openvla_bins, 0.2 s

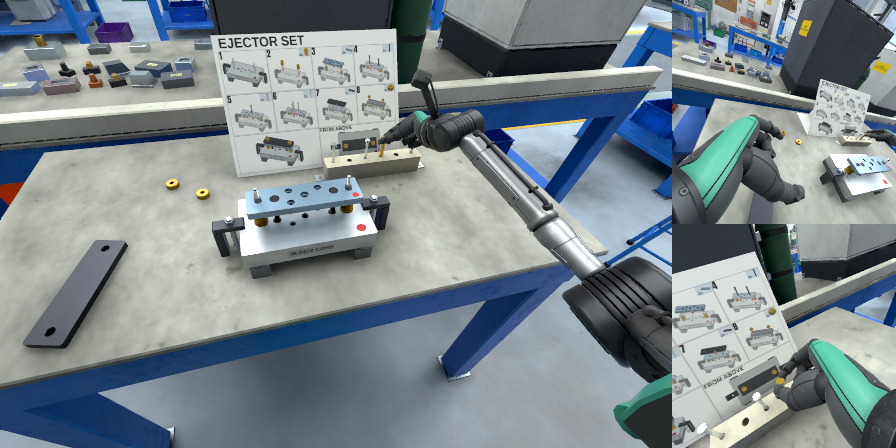R 117 -200 714, -68 17 72, 49 -62 61, 0, tips 15 36 124, 16 60 125, 6 43 69, -10 40 60, -21 39 55. L -442 -42 354, 77 19 61, 33 70 -64, 54, tips 15 0 124, 15 -93 126, 6 -44 74, -10 -40 66, -22 -39 60. Base. Head -15 39. Camera 478, 4 -68 -73

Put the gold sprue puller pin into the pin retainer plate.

128 127 127 128 128 128 0 128 128 128 128 128 128 128 128 127 128 128 127 128 128 127 128 128 128 128 128 128 143 128 128 128 128 128 128 128 128 128 128 128 128 128 128 128 128 128 128 128 128
